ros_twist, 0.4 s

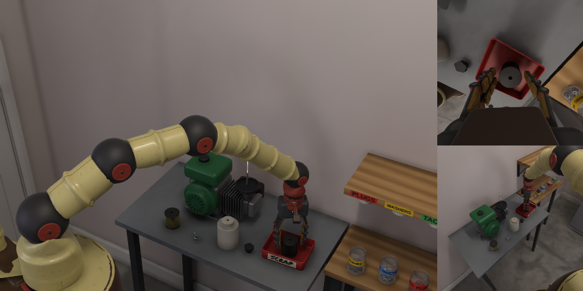R 759 -226 61, 0 0 -100, 76 -65 0, 71. Camera -454 -1113 1483, 58 58 -57, 70 -71 -1

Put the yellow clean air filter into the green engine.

twist: {linear: {x: -0.011, y: 0.023, z: 0.134}, angular: {x: 0.00, y: 0.00, z: 0.00}}
gripper: {position: 0.071}
